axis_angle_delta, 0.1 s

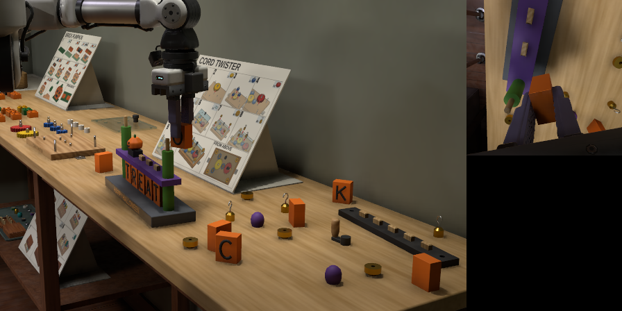R 612 72 172, 0 0 -100, 94 35 0, 21. Base. Camera 16 -1101 434, 51 83 -23, 86 -52 0

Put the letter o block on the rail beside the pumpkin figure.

position: -1.1 5.7 1.0; rotation: 0.01 0.01 -1.00 12.7; gripper: 0.0
base: 0.0 0.0 0.0
